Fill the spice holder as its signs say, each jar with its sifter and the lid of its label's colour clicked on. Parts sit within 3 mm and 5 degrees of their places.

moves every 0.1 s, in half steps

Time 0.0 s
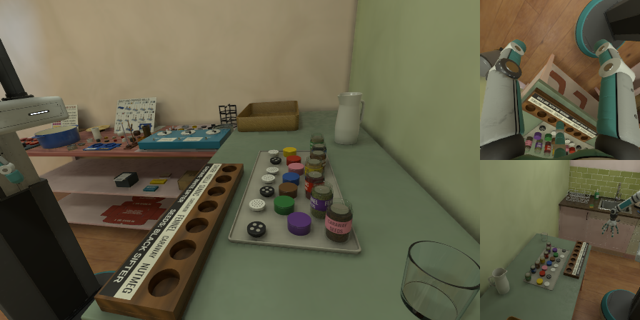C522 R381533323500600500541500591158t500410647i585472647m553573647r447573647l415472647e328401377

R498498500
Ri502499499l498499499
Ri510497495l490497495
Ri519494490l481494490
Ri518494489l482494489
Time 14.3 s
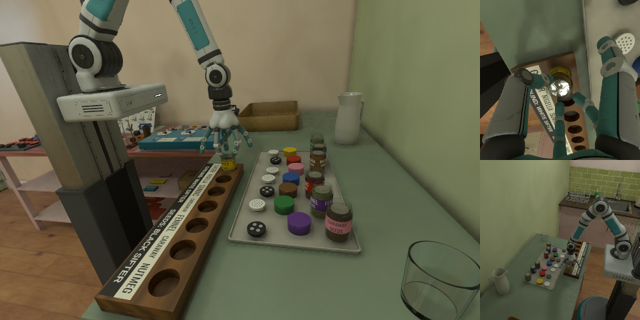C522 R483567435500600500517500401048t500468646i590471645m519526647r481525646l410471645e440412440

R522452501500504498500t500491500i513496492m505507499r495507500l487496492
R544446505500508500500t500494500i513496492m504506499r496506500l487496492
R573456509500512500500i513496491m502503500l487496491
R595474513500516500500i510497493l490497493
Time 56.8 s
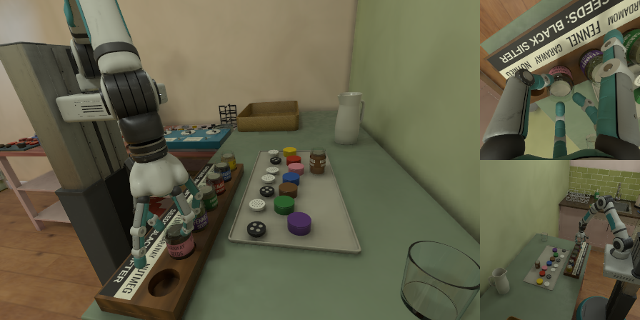C522 R461567339506600500600494495047t500469646i598468641m519526646r482526646l411471645e423423391

R517452519t500491500i510497492m505507500r495507500l487496493
R533444535i508497494r496505500l483495490
R555454553i508497494l486496491
R571472567i510497491l490497492
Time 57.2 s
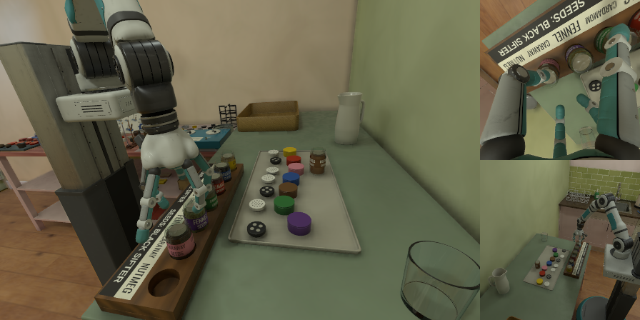C522 R469557346505600500600495495063t500460646i605466636m523532646r477532646l393465634e424418399

R580488573i507498494r499501500
R580500575502500502500i506498494l497499497
R580504575i504499496l497499497
R580506575i504499496
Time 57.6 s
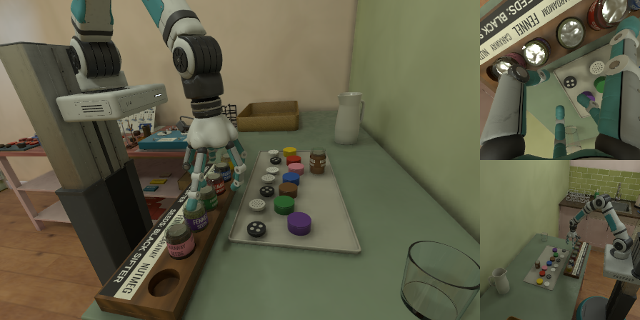C522 R486557362503600500600497495065t500460646i609465632m524533646r476533646l390465632e432418406

R578504575i502499498
R578504575500500500500
R578506575l497499497
R580506573i504499496
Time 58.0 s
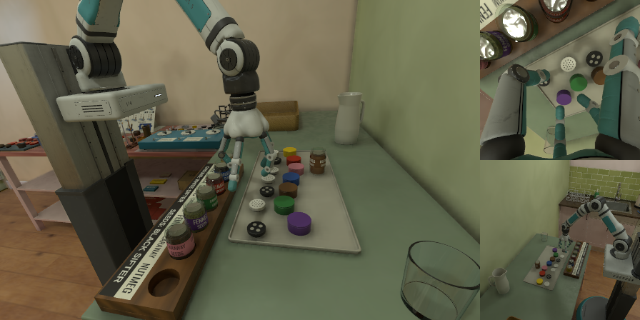C522 R502558376503600500600497495065t500460646i609464633m524533646r476533646l390464632e442421414

R580504573
R580504573502500500500
R580506575
R580506573
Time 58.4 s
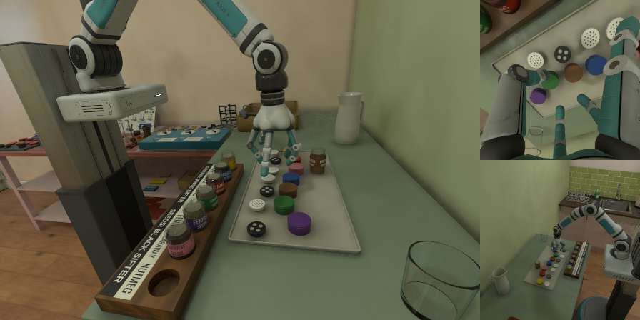C522 R522560394502600500600498494065t500460646i609465632m524533646r476533646l389464631e451428421

R578504573500500500500
R578504573
R578504573
R578506573
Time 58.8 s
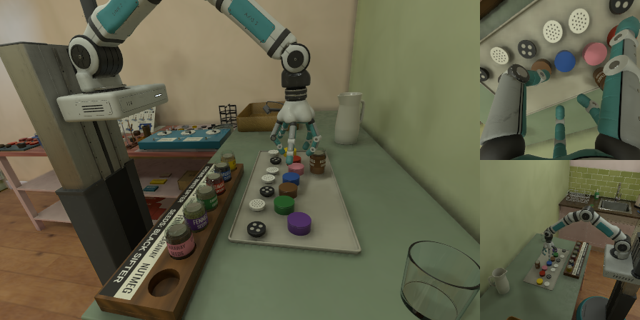C522 R540561410501600500600499494065t500460646i609465632m524533646r476533646l389464631e460437429

R580506573500498500500
R578506571
R568508561502500500500
R553510549
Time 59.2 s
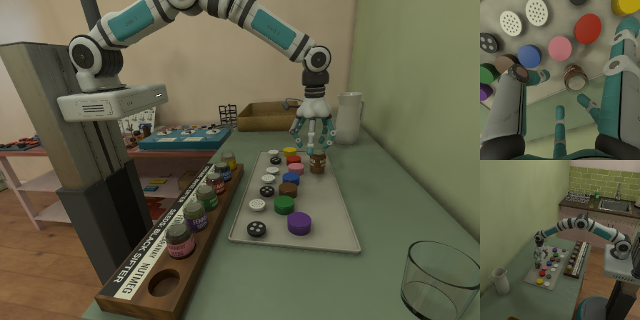C522 R557563425500600500600500495065t500460646i609465632m524533646r476533646l389464631e468451436

R534510531
R517506519500500500500
R507502507
hold
